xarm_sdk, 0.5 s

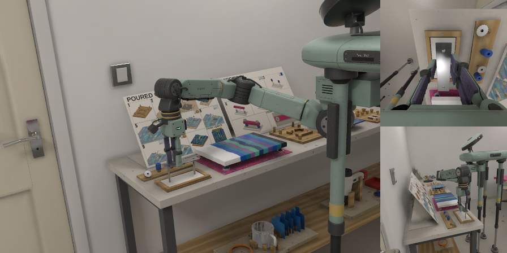R 455 523 82, 0 0 -100, 100 0 0, 31. Base. Camera -660 1100 539, 83 -48 -26, -52 -85 -9
arm.set_servo_cartesian([455.3, 523.3, 81.9, -180.0, -0.2, 89.8])
arm.set_gripper_position(219)
base.move(0.0, 0.0, 0.0)

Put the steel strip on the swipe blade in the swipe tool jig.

arm.set_servo_cartesian([454.1, 526.7, 76.8, -180.0, -0.1, 89.8])
arm.set_gripper_position(152)
